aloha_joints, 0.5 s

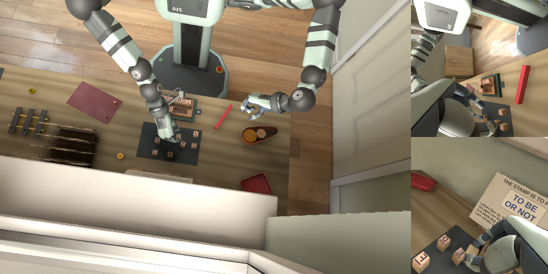R joints 120 12 48 95 22 9 -3, 573 41 77, -1 43 -90, 99 12 4, 5, tips 13 26 104, 13 52 105, 5 36 55, -8 34 50. L joints 149 41 6 91 -16 -70 -136, 487 262 172, 38 -30 -87, 61 79 0, 13, tips 12 -21 104, 13 -58 105, 6 -36 62, -9 -34 55. Torso joints 589. Base. Camera 857 101 1026, -30 4 -95, -14 99 8
[2.599, 0.713, 0.103, 1.585, -0.272, -1.215, -2.379, 0.16, 0.012, -0.021, 0.104, 0.013, -0.058, 0.105, 0.006, -0.036, 0.062, -0.009, -0.034, 0.055, 2.093, 0.209, 0.842, 1.662, 0.383, 0.159, -0.049, 0.06, 0.013, 0.026, 0.104, 0.013, 0.052, 0.105, 0.005, 0.036, 0.055, -0.008, 0.034, 0.050, 0.589, 0.000, 0.000, 0.000]

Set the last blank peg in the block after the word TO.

[2.595, 0.713, 0.105, 1.581, -0.273, -1.216, -2.379, 0.16, 0.013, -0.022, 0.104, 0.013, -0.058, 0.105, 0.006, -0.036, 0.062, -0.009, -0.034, 0.055, 2.230, 0.270, 0.853, 2.139, 0.543, 0.477, 0.279, 0.00, 0.014, 0.037, 0.101, 0.015, 0.042, 0.102, 0.006, 0.037, 0.053, -0.008, 0.034, 0.048, 0.589, 0.000, 0.000, 0.000]
